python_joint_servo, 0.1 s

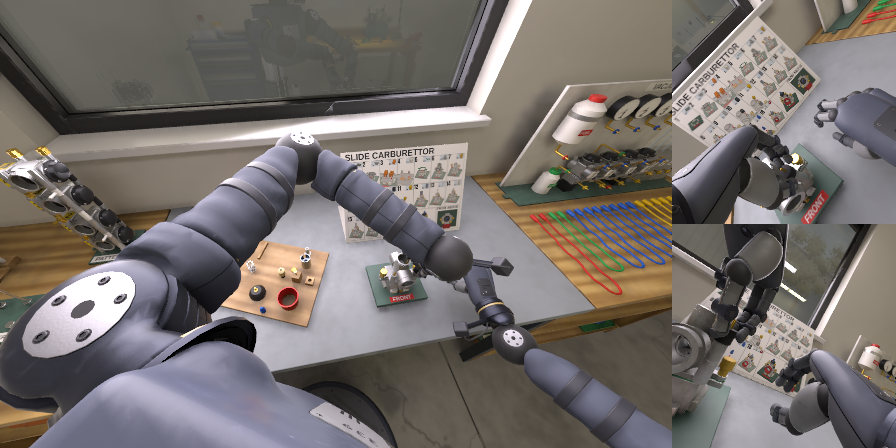R joints 47 43 -85 99 -60 -24 128, 566 -49 72, 50 51 -70, 63 34 70, 23, tips 15 28 124, 24 66 125, 6 66 126, -10 40 66, -21 39 60. L joints 87 16 -105 111 49 -94 120, 486 21 128, 0 -1 -100, -93 -37 0, 19, tips 16 -30 124, 24 -64 125, 6 -64 125, -10 -40 61, -21 -39 56. Torso joints 720. Base. Head 32 48. Camera 117 41 630, 56 36 -74, 54 -84 0
right.servo_j([0.813, 0.758, -1.489, 1.727, -1.053, -0.427, 2.241])
right.gripper.move(0.023)
right.move_thumb(0.015, 0.028, 0.124)
right.move_index(0.024, 0.066, 0.125)
right.move_middle(0.006, 0.066, 0.126)
right.move_ring(-0.010, 0.040, 0.066)
right.move_little(-0.021, 0.039, 0.060)
left.servo_j([1.524, 0.286, -1.833, 1.929, 0.860, -1.642, 2.099])
left.gripper.move(0.019)
left.move_thumb(0.016, -0.030, 0.124)
left.move_index(0.024, -0.064, 0.125)
left.move_middle(0.006, -0.064, 0.125)
left.move_ring(-0.010, -0.040, 0.061)
left.move_little(-0.021, -0.039, 0.056)
torso.move(0.720)
base.move(0.000, 0.000, 0.000)
head.move(0.566, 0.838)

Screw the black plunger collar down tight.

right.servo_j([0.812, 0.758, -1.488, 1.726, -1.054, -0.427, 2.242])
right.move_thumb(0.014, 0.028, 0.124)
right.move_index(0.023, 0.066, 0.125)
right.move_middle(0.005, 0.066, 0.126)
right.move_little(-0.022, 0.039, 0.060)
left.servo_j([1.524, 0.280, -1.832, 1.922, 0.868, -1.652, 2.103])
left.gripper.move(0.021)
left.move_thumb(0.016, -0.029, 0.124)
left.move_ring(-0.010, -0.041, 0.064)
left.move_little(-0.021, -0.039, 0.057)
